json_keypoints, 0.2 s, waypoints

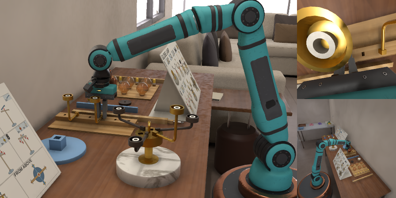R 665 396 43, 1 -2 -100, 97 26 0, 11. Base. Camera -48 1437 537, 42 -85 -32, -89 -45 2
{"arm": {"points": [664.0, 399.1, 163.0, 649.6, 392.1, 43.1, 679.6, 400.2, 43.0]}, "base": [0.0, 0.0, 0.000]}

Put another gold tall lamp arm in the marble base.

{"arm": {"points": [664.1, 399.8, 180.2, 655.0, 394.2, 60.3, 674.4, 399.6, 60.2]}, "base": [-0.1, 0.0, 0.000]}
